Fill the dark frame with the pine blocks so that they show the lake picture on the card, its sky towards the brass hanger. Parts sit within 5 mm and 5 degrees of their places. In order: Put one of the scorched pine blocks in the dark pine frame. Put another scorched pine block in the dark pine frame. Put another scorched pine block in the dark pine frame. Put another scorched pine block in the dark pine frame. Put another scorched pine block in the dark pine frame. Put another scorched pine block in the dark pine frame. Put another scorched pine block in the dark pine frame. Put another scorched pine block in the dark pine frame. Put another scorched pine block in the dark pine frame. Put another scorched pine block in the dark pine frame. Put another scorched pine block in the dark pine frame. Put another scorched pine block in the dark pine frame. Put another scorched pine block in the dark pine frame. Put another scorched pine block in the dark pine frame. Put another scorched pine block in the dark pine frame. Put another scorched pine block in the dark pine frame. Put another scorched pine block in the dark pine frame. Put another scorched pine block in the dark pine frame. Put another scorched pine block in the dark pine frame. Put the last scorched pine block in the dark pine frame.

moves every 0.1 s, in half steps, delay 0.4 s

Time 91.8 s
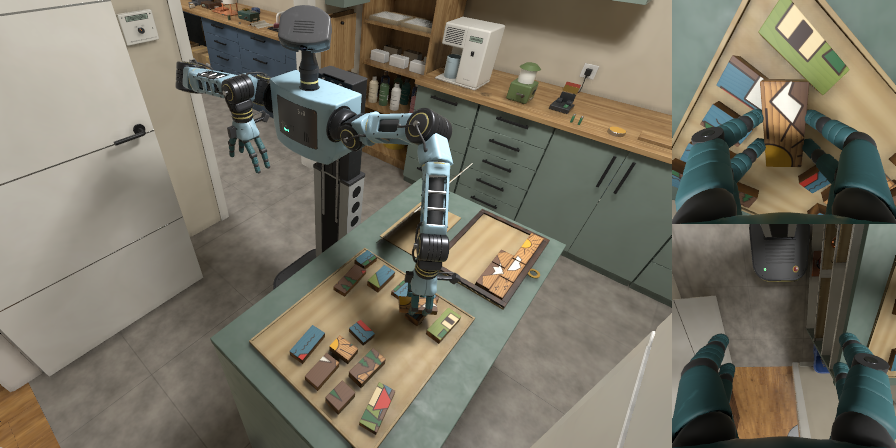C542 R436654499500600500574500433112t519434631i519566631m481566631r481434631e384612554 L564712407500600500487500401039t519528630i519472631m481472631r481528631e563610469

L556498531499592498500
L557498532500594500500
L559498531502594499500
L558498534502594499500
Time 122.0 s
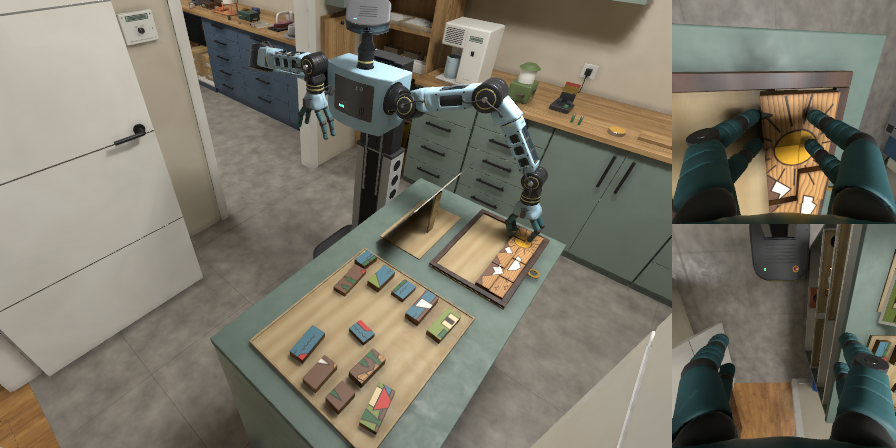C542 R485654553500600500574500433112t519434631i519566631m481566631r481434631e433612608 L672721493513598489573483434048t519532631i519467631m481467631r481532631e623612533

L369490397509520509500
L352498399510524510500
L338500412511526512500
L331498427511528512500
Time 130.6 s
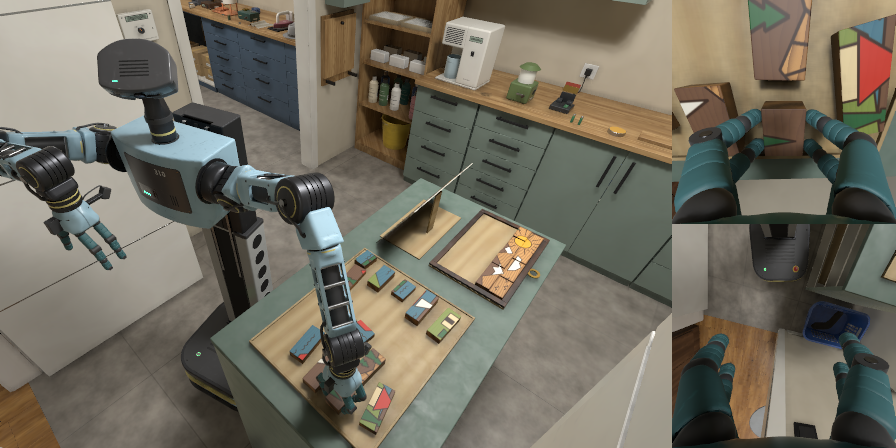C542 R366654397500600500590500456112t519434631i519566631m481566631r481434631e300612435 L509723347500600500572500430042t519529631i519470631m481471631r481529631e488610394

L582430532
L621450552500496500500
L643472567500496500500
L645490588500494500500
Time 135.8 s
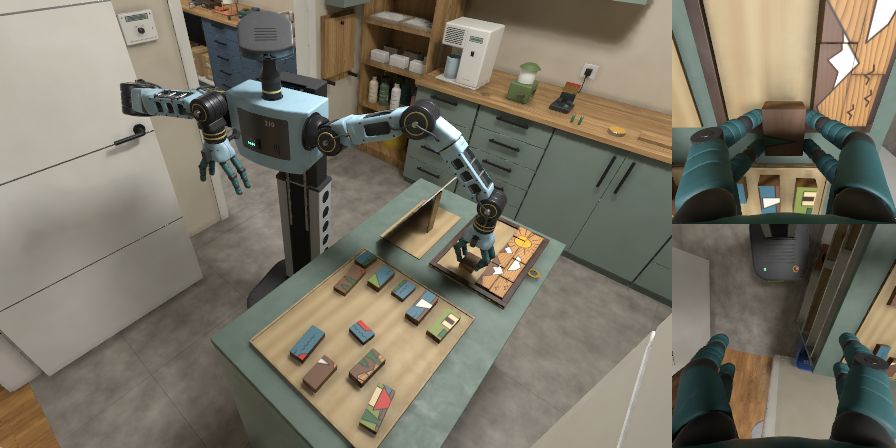C542 R424654468500600500589500454112t519434631i519566631m481566631r481434631e359612509 L612711449500600500574500433039t518527631i519472631m481472631r481528631e559609482

L496528497499500498500
L494518497
L494508497
hold
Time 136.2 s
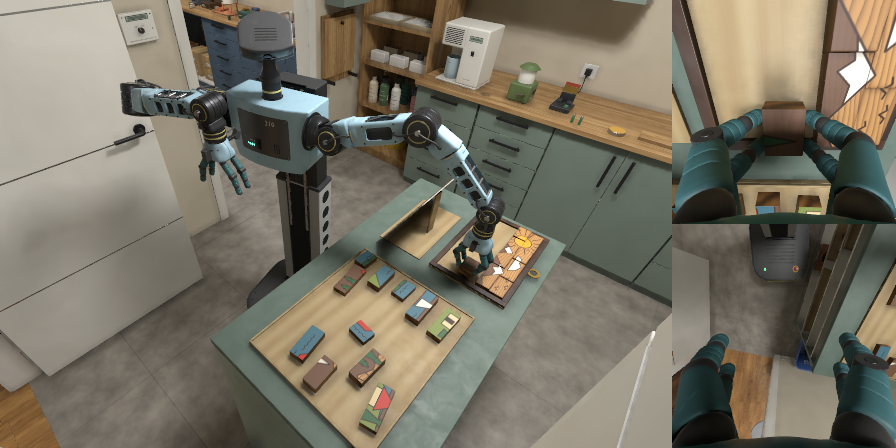C542 R424654468500600500589500454112t519434631i519566631m481566631r481434631e359612509 L613719451500600500574500433039t518527631i519472631m481472631r481528631e561615481

L497500502
hold
hold
hold
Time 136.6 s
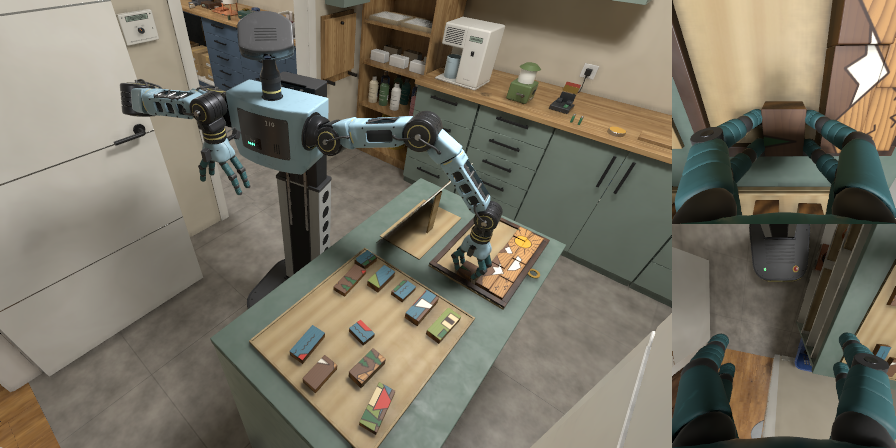C542 R424654468500600500589500454112t519434631i519566631m481566631r481434631e359612509 L613722450500600500574500433039t518527631i519472631m481472631r481528631e562617480

L497496504493500492500t500493499i499511498m499511498r499489498
L497494504488500486500t500498499i500504499m500504499r500496499
L499490503482500480500t500501500i500499500m500499500r500501500
L503490501479500479500t500503500i500497500m500497500r500503500
L510492492484500484500t500503500i500497500m500497500r500503500
L516496487
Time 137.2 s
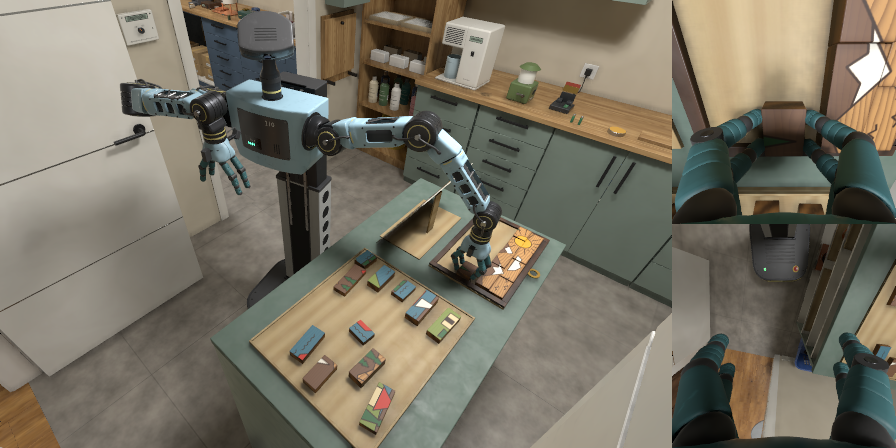C542 R424654468500600500589500454112t519434631i519566631m481566631r481434631e359612509 L612722450501600499574499433039t518528631i519472631m481472631r481528631e562617480

L521498484m500498500
L519498485t500501500
L515498489
L508498493
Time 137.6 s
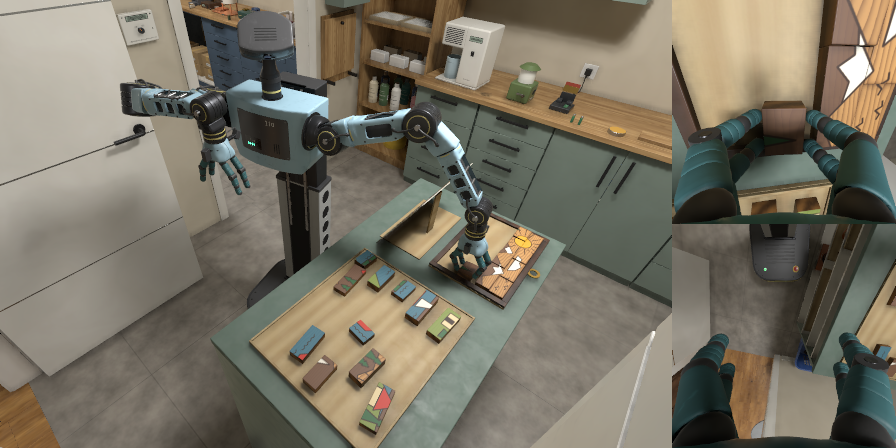C542 R424654469500600500589500454112t519434631i519566631m481566631r481434631e359612509 L613721450511599490573485434045t518530631i519469631m481470631r481530631e561612483

L500496500
L496490505
L493478508
L489466509500502500500
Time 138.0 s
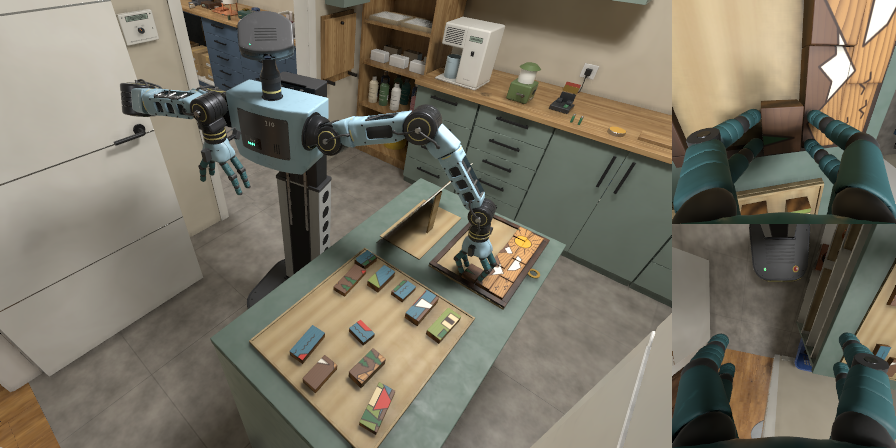C542 R424654468500600500589500454112t519434631i519566631m481566631r481434631e359612509 L616721447513598488573483434047t518532631i519468631m481468631r481531631e561614483

L473460497500510500500r500501500
L451458482500520500500
L424470462501544502500
L403482449504566503500
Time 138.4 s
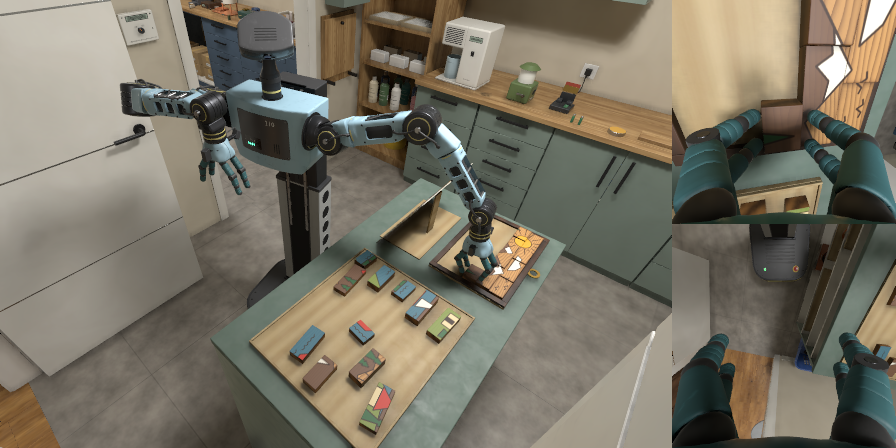C542 R424654468500600500589500454112t519434631i519566631m481566631r481434631e359612509 L616720447513598488573482434048t518532631i519468631m481468631r481532631e561613483

L395492444505584504500
L395498444505592504500
L401498450504596503500
L404498455504596503500
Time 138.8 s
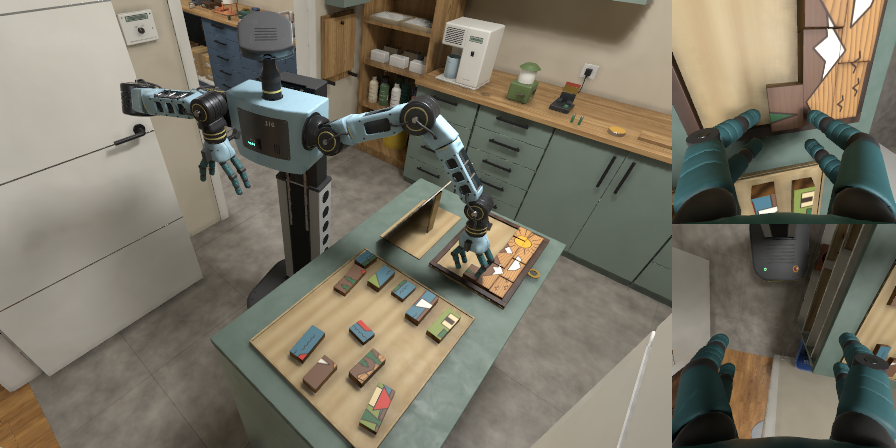C542 R424654469500600500589500454112t519434631i519566631m481566631r481434631e359612509 L610714445512598487566482427048t518532631i519468631m481468631r481532631e559606484

L404498464505596502500
L406498470505596502500
L406498479504596500500
L407498485504594500500
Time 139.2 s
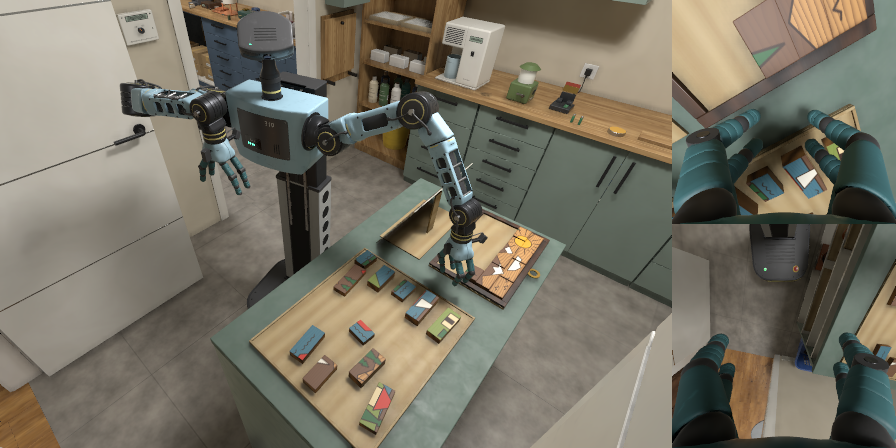C542 R424654468500600500589500454112t519434631i519566631m481566631r481434631e360612508 L594714436504599486527486405048t518532631i519468631m481468631r481532631e557604484

L408498492503594498500
L409498498503594498500
L408498503503594498500
L407498506505594497500
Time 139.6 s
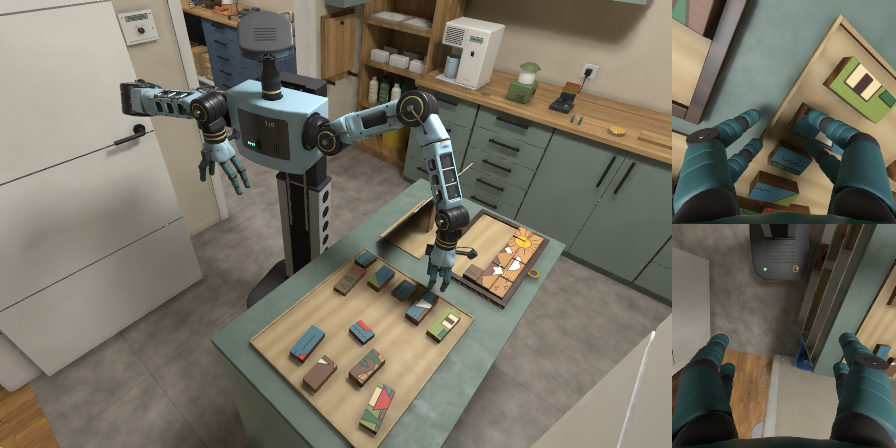C542 R424654468500600500589500454112t519434631i519566631m481566631r481434631e360612509 L579714430498599489476489404048t518532631i519468631m481468631r481532631e557603484

L406498511504594495500
L407498513503596496500
L404498517503596496500
L402498521501596497500
